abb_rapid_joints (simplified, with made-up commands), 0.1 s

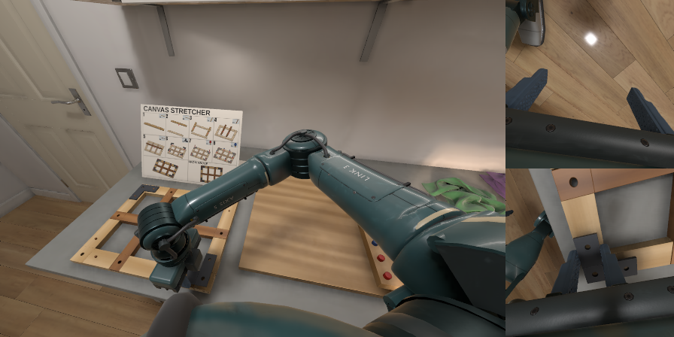R joints 82 5 -101 104 -100 81 41, 321 58 872, 0 -1 -100, 86 -51 0, 29. L joints -15 31 -55 40 -146 8 -153, 21 369 402, 1 -1 -100, -1 100 -1, 110. Torso joints 404. Base. Head -20 39. Camera 110 -29 1342, 73 -27 -63, -34 -94 0
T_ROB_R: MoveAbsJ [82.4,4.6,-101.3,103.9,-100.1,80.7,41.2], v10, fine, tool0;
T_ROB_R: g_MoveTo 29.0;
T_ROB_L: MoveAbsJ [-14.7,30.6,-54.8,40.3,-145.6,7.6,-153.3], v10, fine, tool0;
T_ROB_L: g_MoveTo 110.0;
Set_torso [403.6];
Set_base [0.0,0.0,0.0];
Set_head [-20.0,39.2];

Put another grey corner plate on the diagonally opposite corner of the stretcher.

T_ROB_R: MoveAbsJ [82.3,4.8,-101.4,104.0,-100.5,80.5,41.4], v30, fine, tool0;
T_ROB_R: g_MoveTo 0.3;
Set_head [-19.9,39.3];
